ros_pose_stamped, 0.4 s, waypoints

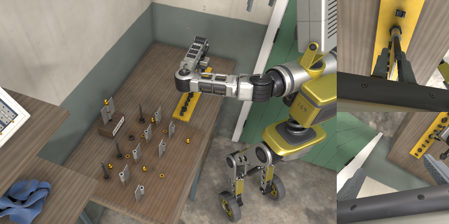R 404 -5 477, 0 0 -100, 0 100 0, 110. L 463 255 101, 0 0 -100, -71 -70 0, 19. Base. Camera -488 846 1082, 59 -26 -76, -40 -92 0
right_pose: {position: {x: 0.4035, y: -0.0047, z: 0.4771}, orientation: {x: 0.000, y: 1.000, z: 0.000, w: 0.000}}
right_gripper: {position: 0.1100}
left_pose: {position: {x: 0.4635, y: 0.2548, z: 0.1005}, orientation: {x: -0.923, y: 0.385, z: 0.002, w: 0.000}}
left_gripper: {position: 0.0185}
base: {forward: 0.0000, left: 0.0000, turn_left: 0.000}

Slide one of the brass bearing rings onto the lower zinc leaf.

right_pose: {position: {x: 0.4035, y: -0.0049, z: 0.4772}, orientation: {x: 0.000, y: 1.000, z: 0.000, w: 0.000}}
left_pose: {position: {x: 0.4635, y: 0.2547, z: 0.1351}, orientation: {x: -0.922, y: 0.386, z: -0.001, w: 0.002}}
